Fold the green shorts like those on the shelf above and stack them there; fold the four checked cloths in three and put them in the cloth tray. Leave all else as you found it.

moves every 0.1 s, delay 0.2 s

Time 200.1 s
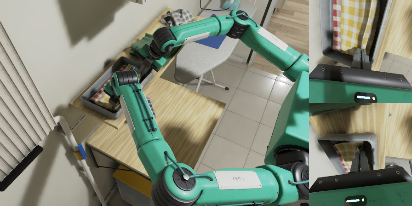C550 R484687454457590509578543455003e591649492 L459687411471590533578542454003e512642307

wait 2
R503497500501500501500 L503497500501500501500
R504496499 L504496499
R505494498501500502500 L505493498501500502500
R505493498502500503500 L506492497501500503500
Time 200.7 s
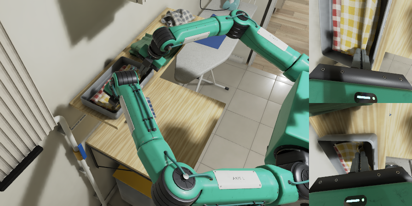C550 R484686454456589510578543455003e591649492 L459687411470589534578543455003e512642307

R505493499 L506493498502500503500
R505495499501499502500 L504495499
L503497500
hold
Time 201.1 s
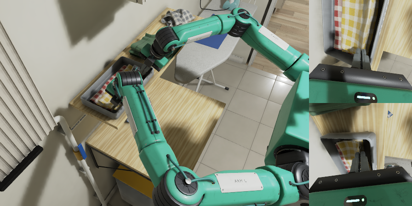C550 R485684453453588511577547456003e592647493 L461684410467588536576547456003e513641304

hold
hold
R502499499500500500515 L502498500500500501515
hold
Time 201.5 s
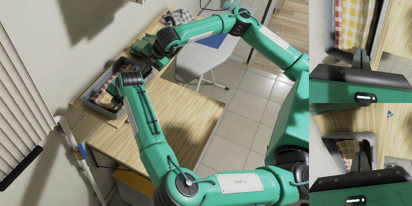C550 R485684453453587511577547456003e593647493 L461684410467588536577547456003e513641304

hold
hold
hold
hold
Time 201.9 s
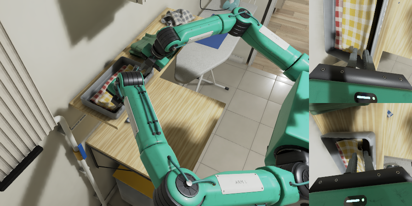C550 R485684453453587511577547457018e592647493 L461684410467587536576547456018e513641304

R503493500500501501500 L503494500
R505487500 L504488499
R508481498500500502500 L507481497501499502500e504492498
R511477496501500503500 L511477495501499503500e506490494
R517474492502500504500 L517473491502500504500e507491488
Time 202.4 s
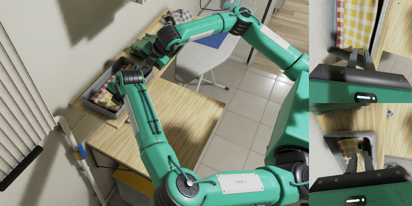C550 R486680452452587512576548456018e594645493 L462680409466587536576548456018e514639303

R523473488503500504500 L523474489503499504500e508492484
R530480488505497502500 L529480487503495502500e509493483
R536488490507494500500 L534487488503492500500e509494485
R539494495508492499500 L536492491504491499500e509494487
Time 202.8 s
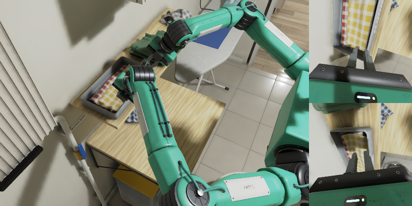C550 R497669447447583516574555461018e599638495 L472670404460583538576553462018e518635295

R539496498508492499500 L536496493504490498500
R538501500509490497500 L534501494505488497500
R536506500510488496500 L532506495506486496500
R534514501511487495500 L530513497506485495500
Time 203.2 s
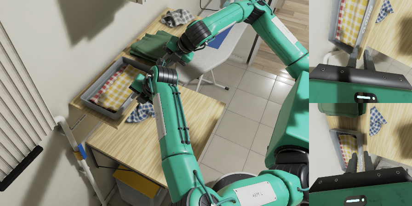C550 R513669446447582519580557479018e607635501 L486669401456582537582553479018e522633289

R531518503510488495500 L528516498505486495500e501496501
R520513503506492497500 L518512500503491496500
hold
R502500500
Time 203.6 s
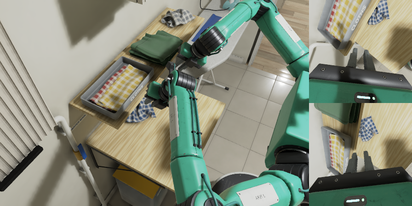C550 R523674447448582521584554497018e613635506 L495674400455582535587549496018e523632288

L501499499500500500500
hold
hold
R513510502503495498520 L511510501503495499520
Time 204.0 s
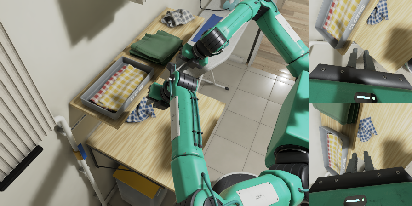C550 R523675447448583521584554498018e613635506 L495675400456583535588548497018e523632288

R523521505507489497500 L520522502505489497500
R526528509510487496500 L523528504506486495500
R523530512511487496500 L520528507507485495500e495500512
R517531515511486495500e511510512 L516530509507484495500
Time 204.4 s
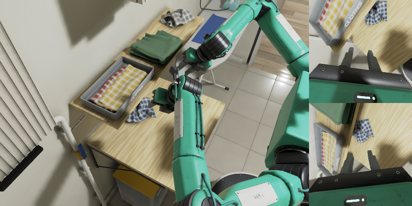C550 R531684449448583523586549516038e617637510 L502684401455583534589543514038e522633289

R513530517511486495500 L513531511508484496500
R512531517510487495500 L512531513508485496500
R512532517510487496500 L511531513508485496500
R512532517510487496500 L511532514508485496500
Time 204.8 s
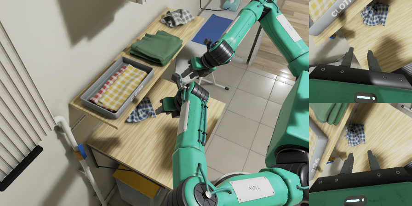C550 R536697456450583525583539540038e621642515 L507697405452582532586535538038e518634297

R512532517511487496500 L511532514508485496500e488510528
R511533517511487496500 L510533514508485497500e488511529
R510533515511486496500 L510533514508486497500e488514530
R508532514510486496500 L509533514508487496500e488518527
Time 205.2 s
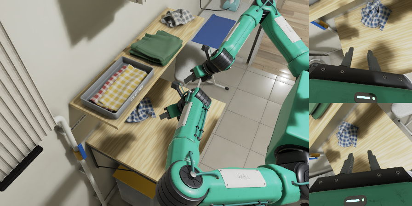C550 R540710463449582528576528558038e625648520 L511710411450581530577526558038e513638309

R506531513509485496500 L507531514508489496500e489520524
R502530514509485497500 L504530515508493497500e489523518
R497529515508484498500 L500529516508496497500e491524516
R492528517507484499500 L496528518507497497500
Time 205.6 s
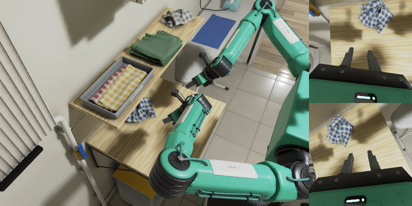C550 R542723469447580528563515577038e629654523 L513724417450581531568515571038e509646319

R488527518507484499500e505512505 L493527519507497497500
R487524517507486498500e500509502 L492524517506498497500
R489519513505488499500e500507501 L492519514505499498500
R491513509504491499500 L494513510504499499500
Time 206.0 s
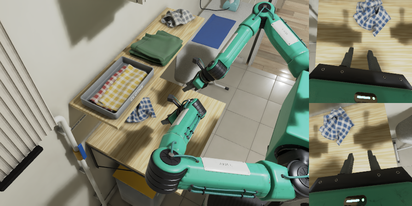C550 R537735477444579523544505590038e631659525 L511735425452580537566505575038e506656325

R494508507503494500500 L496508507503499499500
R497503503502497500500 L499504503
hold
R501499499
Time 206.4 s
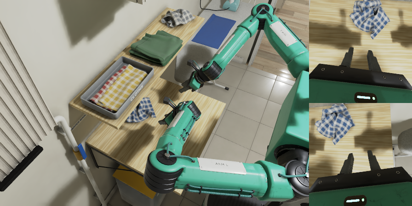C550 R534740480442579521534500594038e631661525 L508740429453579539565500576038e505660327

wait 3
R500499498 L500499499
R499499498 L499499499
hold
hold
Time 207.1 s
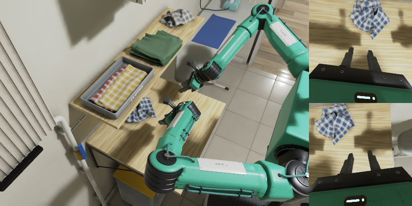C550 R534740480442579521534500594038e631661525 L508740429453579540565500576038e505660326

R501499499
hold
R501499500 L501500501500499500500
R501499501 L502500504500498500500
R501499504500499500500 L503501510501496500500
R502500506 L504502515501494500500
